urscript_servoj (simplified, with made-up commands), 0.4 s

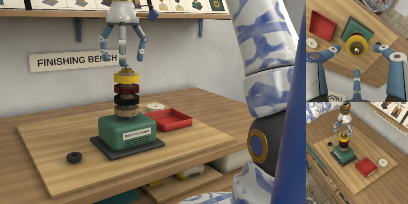R joints 15 27 31 70 -14 87 -81, 558 40 271, 0 0 -100, -9 100 0, 89, tips 0 -53 147, 45 26 147, -46 26 146. Torso joints 460. Base. Camera -166 352 393, 83 -47 -30, -49 -87 2
servoj([0.2613, 0.4752, 0.5396, 1.2139, -0.2394, 1.5143, -1.4197])
rq_move(95)
set_thumb([0.000, -0.053, 0.147])
set_index([0.045, 0.026, 0.147])
set_middle([-0.046, 0.026, 0.146])
set_torso([0.460])
set_base([0.000, 0.000, 0.0000])

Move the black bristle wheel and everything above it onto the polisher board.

servoj([0.2935, 0.4584, 0.5265, 1.3861, -0.2319, 1.3626, -1.4013])
set_index([0.046, 0.027, 0.147])
